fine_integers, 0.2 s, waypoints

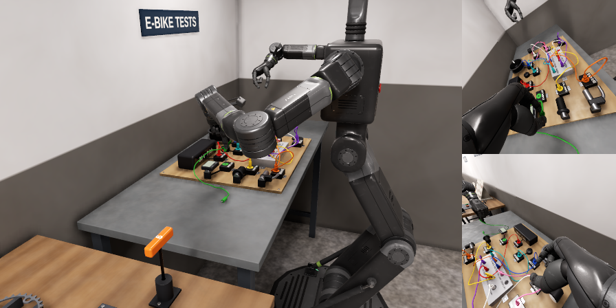R 429 -400 1114, -29 50 -82, 86 50 0, 12, tips 15 28 124, 15 66 125, 6 43 74, -10 40 66, -21 39 59. L 396 159 995, -11 -4 -99, -24 97 -1, 1, tips 15 -35 124, 16 -57 125, 7 -45 63, -10 -42 56, -22 -42 51. Base. Camera -79 1299 1421, 35 -87 -35, -93 -37 -2
42865,-39979,111357,-12850,-22419,-4100,1227,1527,2758,12381,1543,6635,12508,635,4335,7402,-996,4040,6619,-2130,3934,5945,39565,15904,99521,3601,-30020,361,141,1464,-3453,12391,1594,-5699,12513,657,-4491,6283,-1041,-4247,5615,-2201,-4196,5118,0,0,0

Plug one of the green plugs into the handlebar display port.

42843,-39934,111389,-12854,-22448,-4131,1226,1542,2750,12379,1530,6662,12507,630,4330,7405,-1006,4047,6565,-2077,3951,5946,39227,10907,98992,3412,-28359,681,0,1662,-4750,11986,1813,-4434,12026,653,-4494,6277,-1059,-4264,5579,-2129,-4104,5117,-75,-74,-5
